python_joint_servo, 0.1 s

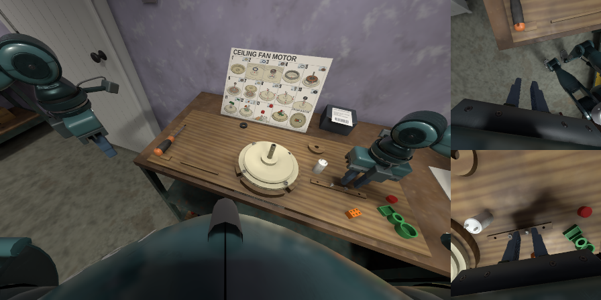R joints 64 87 -73 122 84 -83 56, 339 -382 59, 1 0 -100, -36 -93 0, 24. L joints 123 70 -114 121 103 -91 3, 371 303 174, 1 0 -100, -71 -71 0, 20. Torso joints 387. Base. Head 0 48. Camera 108 0 463, 67 0 -74, 0 -100 0
right.servo_j([1.121, 1.523, -1.270, 2.134, 1.471, -1.450, 0.985])
right.gripper.move(0.024)
left.servo_j([2.148, 1.229, -1.985, 2.112, 1.795, -1.586, 0.059])
left.gripper.move(0.020)
torso.move(0.387)
base.move(0.000, 0.000, 0.000)
head.move(-0.001, 0.839)

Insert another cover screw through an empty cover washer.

right.servo_j([1.109, 1.520, -1.278, 2.130, 1.459, -1.434, 0.984])
base.move(0.000, 0.000, -0.001)
head.move(-0.002, 0.837)
